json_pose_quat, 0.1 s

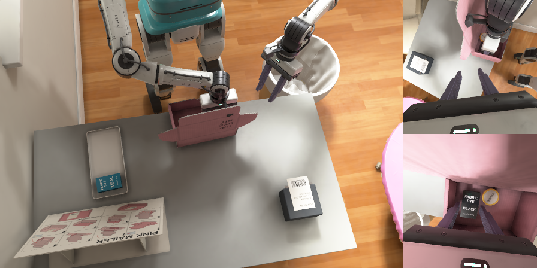R 476 4 802, 7 0 -100, -7 -100 0, 61. L 505 161 987, 25 -28 -93, -92 -38 -13, 50. Base. Camera 953 -231 2083, -31 12 -94, 29 96 2
{"right": {"position": [0.476, 0.004, 0.802], "rotation": [0.000, 0.999, -0.036, 0.034], "gripper": 0.061}, "left": {"position": [0.505, 0.161, 0.987], "rotation": [0.047, 0.809, -0.555, 0.186], "gripper": 0.050}, "base": [0.000, 0.000, 0.000]}

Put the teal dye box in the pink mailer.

{"right": {"position": [0.476, 0.002, 0.852], "rotation": [0.000, 0.999, -0.038, 0.033]}}
